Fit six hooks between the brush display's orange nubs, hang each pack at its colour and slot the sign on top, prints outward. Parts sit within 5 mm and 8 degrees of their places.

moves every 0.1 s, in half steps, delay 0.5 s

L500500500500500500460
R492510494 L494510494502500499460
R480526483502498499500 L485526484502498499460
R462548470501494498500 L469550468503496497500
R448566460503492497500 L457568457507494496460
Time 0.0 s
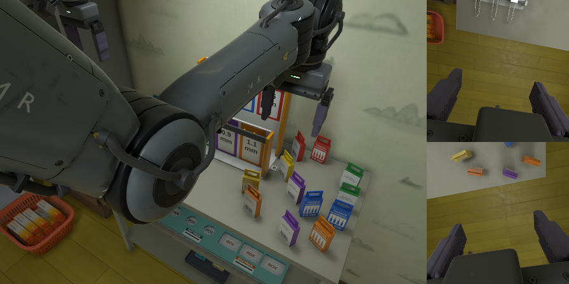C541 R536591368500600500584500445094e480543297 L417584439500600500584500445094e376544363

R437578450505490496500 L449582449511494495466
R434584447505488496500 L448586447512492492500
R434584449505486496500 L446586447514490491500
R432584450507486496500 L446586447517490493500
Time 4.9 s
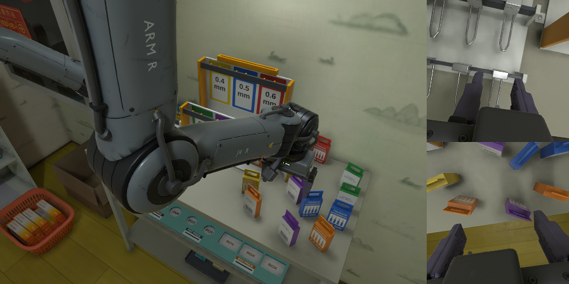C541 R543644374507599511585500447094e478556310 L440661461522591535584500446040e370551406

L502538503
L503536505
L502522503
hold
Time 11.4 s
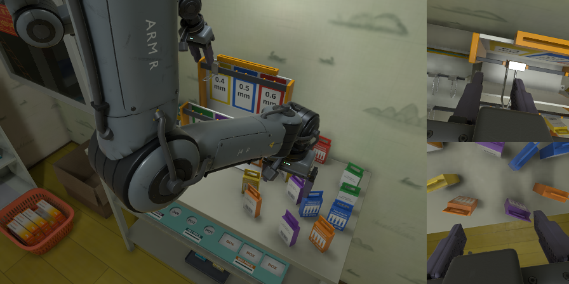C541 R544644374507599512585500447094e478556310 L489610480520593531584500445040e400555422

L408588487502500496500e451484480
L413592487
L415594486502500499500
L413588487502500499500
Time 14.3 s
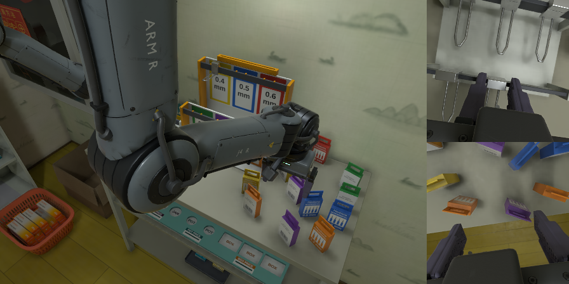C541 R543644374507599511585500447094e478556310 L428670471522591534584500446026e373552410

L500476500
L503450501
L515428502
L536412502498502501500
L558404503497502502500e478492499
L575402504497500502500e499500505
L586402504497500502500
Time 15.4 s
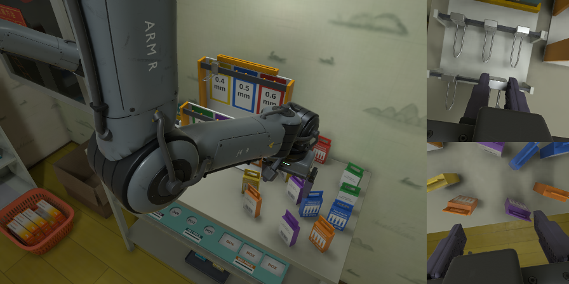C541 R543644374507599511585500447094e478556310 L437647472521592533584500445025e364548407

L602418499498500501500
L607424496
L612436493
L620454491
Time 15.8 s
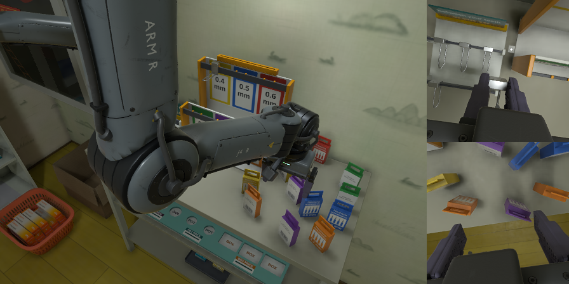C541 R543644374507599511585500447094e478556310 L458625472520593531584500445025e371551409

L627472489
L627492489501500497500
L619506489
L594510490502500499500
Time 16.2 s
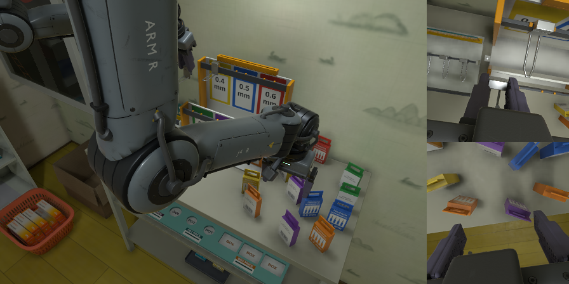C541 R543644374507599511585500447094e478556310 L481608471519593530584500445025e386554415

L566510493503500498500
L533508497
hold
hold
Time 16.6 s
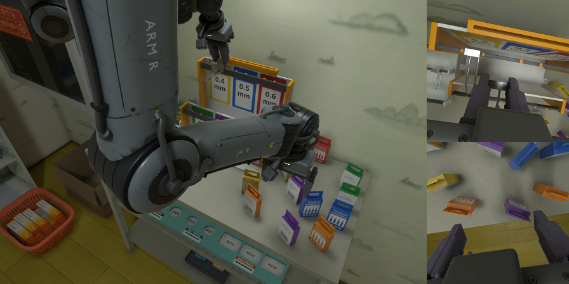C541 R543644374507599511585500447094e478556310 L509603469520593530584500446025e408553426

L498500501
hold
hold
L501506506
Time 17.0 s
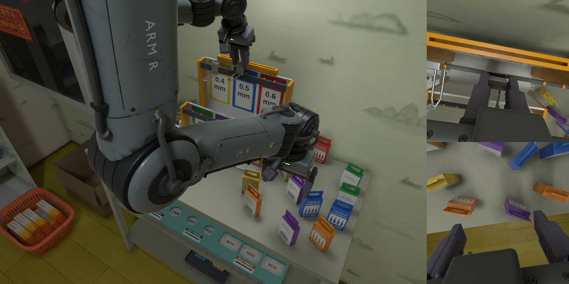C541 R543644374507599511585500447094e478556310 L521605468520593532584500446025e422550429

L504512511
L503520510
L502528503
L500530500
L500524500
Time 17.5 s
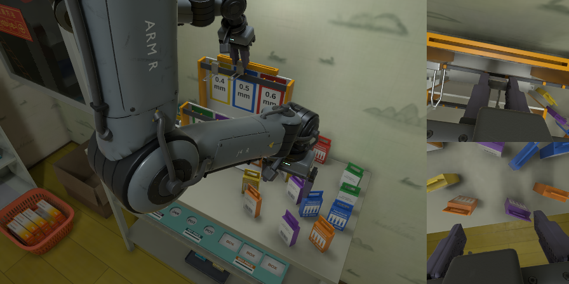C541 R543644374507599511585500447094e478556310 L521605468521593532584500446025e422550429

L500514500
hold
hold
hold
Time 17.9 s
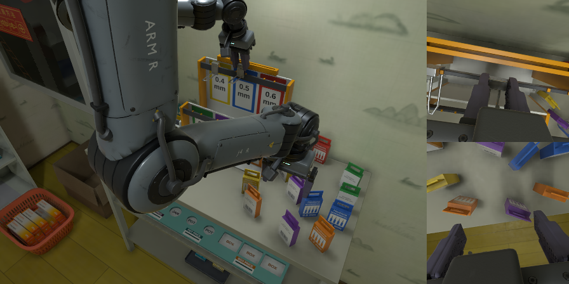C541 R543644374507599511585500447094e478556310 L522609470520593532584500446025e423550429

L499502498498500501515
hold
hold
hold
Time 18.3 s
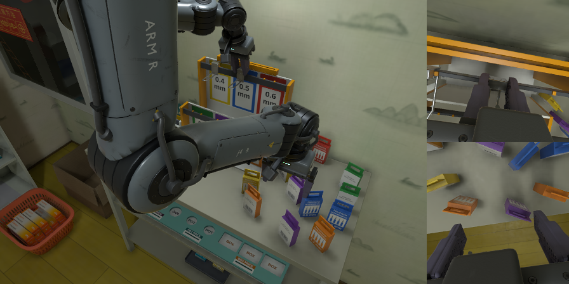C541 R543644374507599511585500447094e478556310 L522613470521593532584500446025e424550429

hold
hold
hold
hold
L498476497
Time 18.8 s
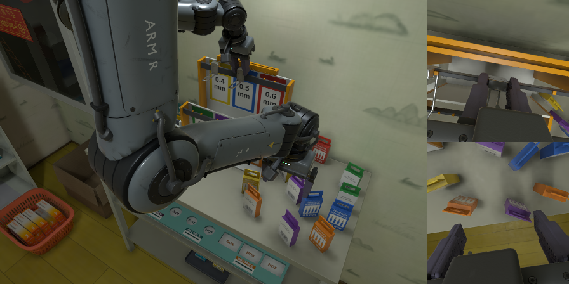C541 R543644374507599511585500447094e478556310 L522613470520593531584500446035e424550429

L492458495
L477464497
L457480498
L424500501
L395516505
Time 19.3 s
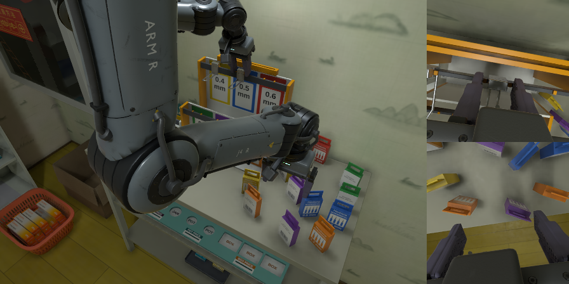C541 R543644374507599511585500447094e478556310 L522612469520593531584500446040e424550429

L379528508e389512478
L378536510
L381544511502500499500
L383552507
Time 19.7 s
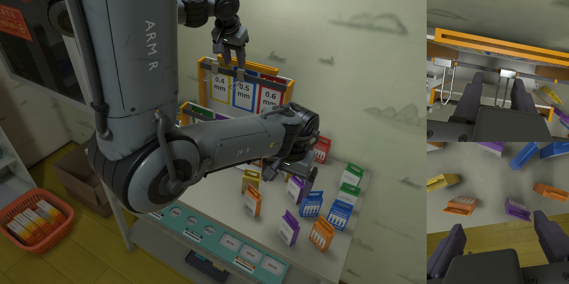C541 R543644374507599511585500447094e478556310 L515605469520593531584500446040e418551429

L386556508
L388560511502500499500
L391568512
L394572510502500499500
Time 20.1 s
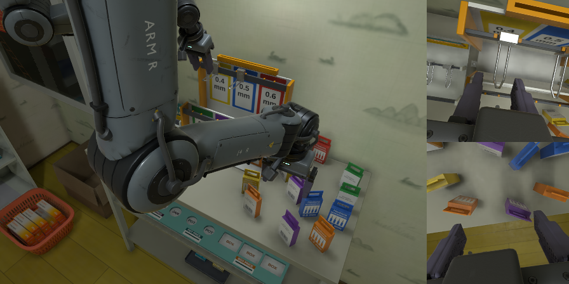C541 R543644374507599512585500447094e478556310 L488612471520593531584500446040e395554423

L400574511e446478495
L398576512502500499500
L399578514
L400580511
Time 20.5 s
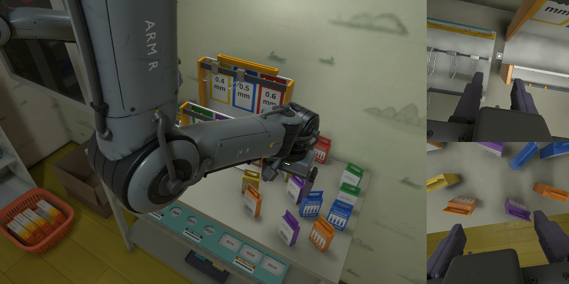C541 R543644374507599511585500447094e478556310 L462625473521592532584500445040e375552416

L402576512502500499500
L407568512
L425554510
L450534509
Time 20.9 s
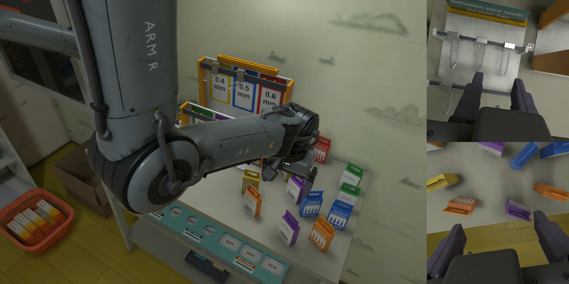C541 R543644374507599512585500447094e478557310 L439642476522592533584500445040e363547414

L475516506
L491506501
hold
hold
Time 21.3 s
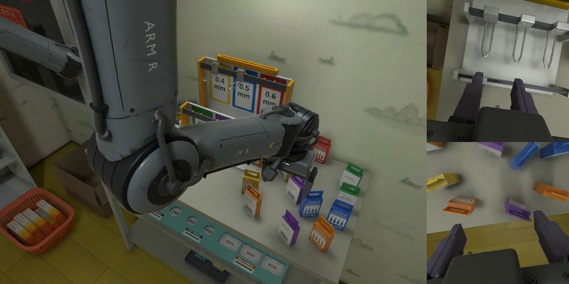C541 R543644374507599511585500447094e478557310 L418658478522591534584500445040e359545414

L501516502
L502534503
L506538506
L503534505
L502520503
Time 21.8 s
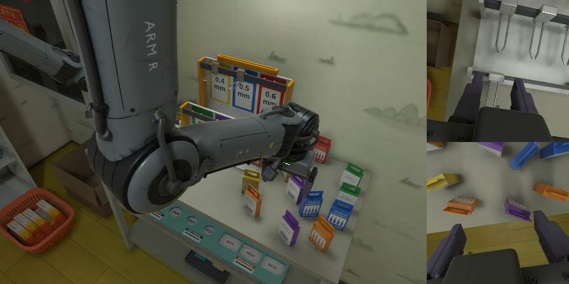C541 R543644374507599511585500447094e478557310 L413662479523591534584500445040e359545415

hold
hold
L500500500500500500481
hold
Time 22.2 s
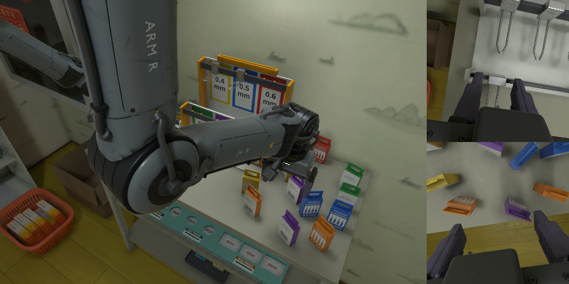C541 R543644374507599511585500447094e478557310 L414668480523591534584500445040e365547417

L500500500
hold
hold
hold
hold
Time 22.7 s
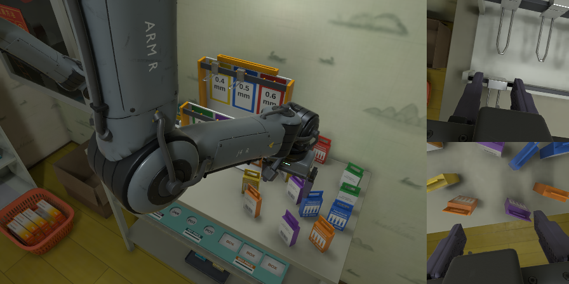C541 R543644374507599511585500447094e478557310 L414670480523591534584500445040e367548418

L500500500500500500495
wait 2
L500480500
L502456499
L512442497
L531436493500500500500
L559430486498500501500
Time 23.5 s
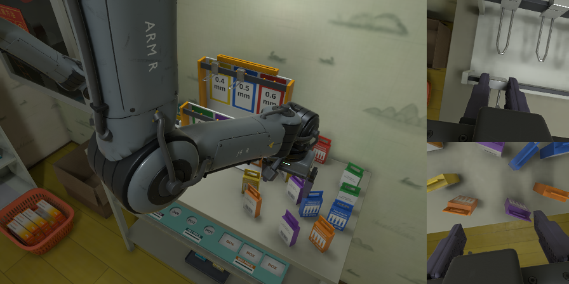C541 R543644374507599511585500447094e478557310 L414670480523591534584500445025e367548418

L581426479497500502500e493496492
L595428476e507504496
L597430475498500501500e519510496
L600434472497500502500
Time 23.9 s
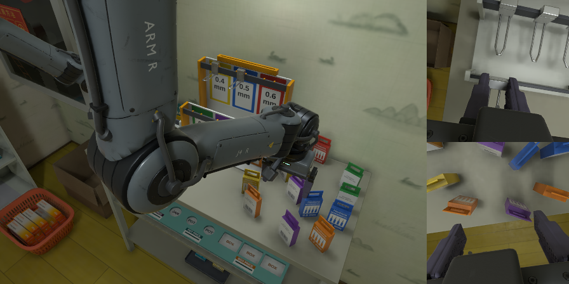C541 R543644374507599511585500447094e478557310 L415662480522591534584500445025e361546416

L601436474
L602438471498500501500
L602438471
L603438473498500501500
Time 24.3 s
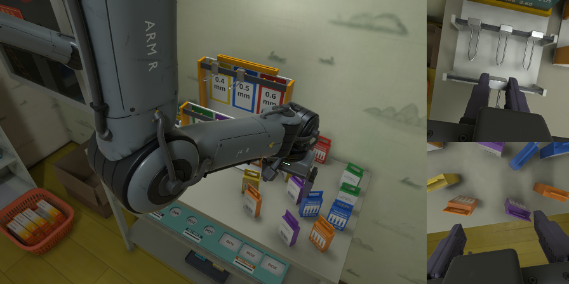C541 R543644374507599511585500447094e478556310 L431646476521592533584500445025e359545413

L602440471
L604440470
L604440470
L605444472498500501500
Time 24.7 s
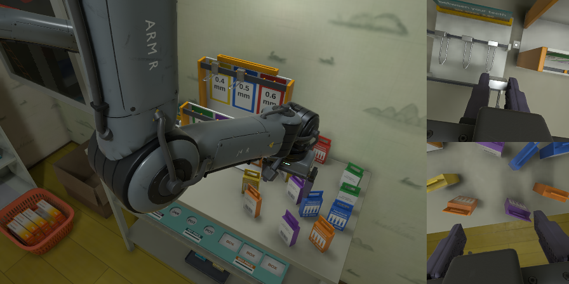C541 R543644374507599511585500447094e478556310 L454631469520593531584500445025e367549413

L606448474
L611458475
L616472479
L620486486
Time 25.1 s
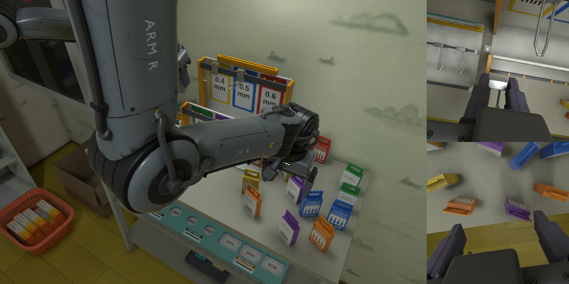C541 R543644374507599511585500447094e478556310 L477617463520593530584500445025e381553418

L621496492501500497500
L619500496
L612502496503500498500
L588500496
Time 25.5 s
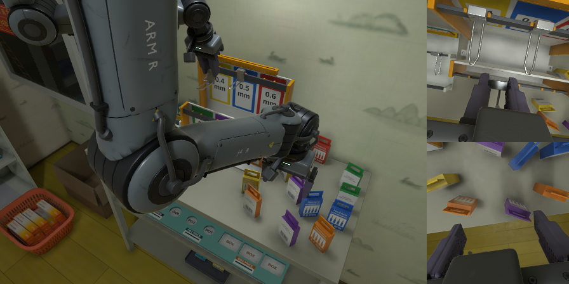C541 R543644374507599511585500447094e478556310 L501606457519594530584500446025e401554425

L559500497
L528502500
hold
hold
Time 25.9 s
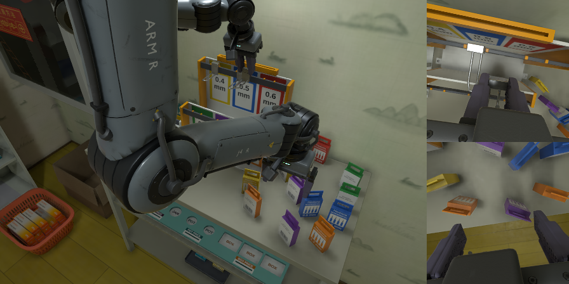C541 R543644374507599511585500447094e478556310 L527605455519593530584500446025e427549427

hold
L503506505
L506514510
L505522509
